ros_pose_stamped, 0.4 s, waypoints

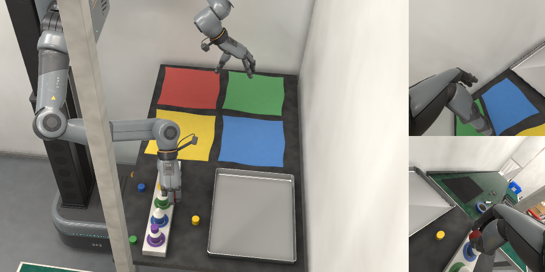R 440 -492 155, 1 -1 -100, 15 -99 1, 16, tips 16 31 123, 25 62 125, 6 64 124, -14 43 56. L 602 -76 345, 0 0 -100, -100 0 0, 96, tips 17 13 122, 29 -106 123, 6 -107 125, -18 -107 121. Base. Camera 587 -1446 1492, -4 68 -74, 100 9 2
right_pose: {position: {x: 0.4398, y: -0.4915, z: 0.1554}, orientation: {x: 0.997, y: 0.075, z: 0.005, w: 0.004}}
right_gripper: {position: 0.0157}
right_thumb: {thumb_x: 0.0164, thumb_y: 0.0310, thumb_z: 0.1231}
right_index: {index_x: 0.0249, index_y: 0.0625, index_z: 0.1246}
right_middle: {middle_x: 0.0056, middle_y: 0.0640, middle_z: 0.1241}
right_ring: {ring_x: -0.0135, ring_y: 0.0425, ring_z: 0.0564}
left_pose: {position: {x: 0.6021, y: -0.0756, z: 0.3447}, orientation: {x: 0.707, y: -0.707, z: 0.000, w: 0.000}}
left_gripper: {position: 0.0960}
left_thumb: {thumb_x: 0.0168, thumb_y: 0.0126, thumb_z: 0.1220}
left_index: {index_x: 0.0291, index_y: -0.1060, index_z: 0.1235}
left_middle: {middle_x: 0.0056, middle_y: -0.1069, middle_z: 0.1246}
left_ring: {ring_x: -0.0180, ring_y: -0.1070, ring_z: 0.1210}
base: {forward: 0.0000, left: 0.0000, turn_left: 0.000}

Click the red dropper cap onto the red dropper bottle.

right_pose: {position: {x: 0.4185, y: -0.4057, z: 0.1558}, orientation: {x: 0.995, y: 0.100, z: 0.004, w: 0.002}}
right_gripper: {position: 0.0007}
right_thumb: {thumb_x: 0.0195, thumb_y: 0.0560, thumb_z: 0.1134}
right_index: {index_x: 0.0239, index_y: 0.0482, index_z: 0.1190}
right_middle: {middle_x: 0.0056, middle_y: 0.0515, middle_z: 0.1183}
right_ring: {ring_x: -0.0134, ring_y: 0.0426, ring_z: 0.0563}
left_pose: {position: {x: 0.6019, y: -0.0754, z: 0.3445}, orientation: {x: 0.707, y: -0.707, z: 0.000, w: 0.000}}
